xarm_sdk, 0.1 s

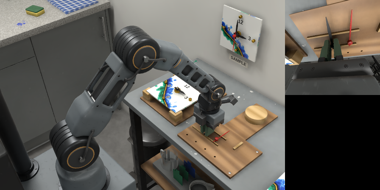R 512 -99 884, 1 0 -100, -5 -100 0, 11. Camera -171 -634 1747, 47 62 -63, 76 -64 -6
arm.set_servo_cartesian([512.1, -99.2, 883.5, 179.9, -0.4, -2.6])
arm.set_gripper_position(98)

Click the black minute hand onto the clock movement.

arm.set_servo_cartesian([518.0, -78.8, 903.5, 179.9, -0.4, -2.7])
arm.set_gripper_position(0)
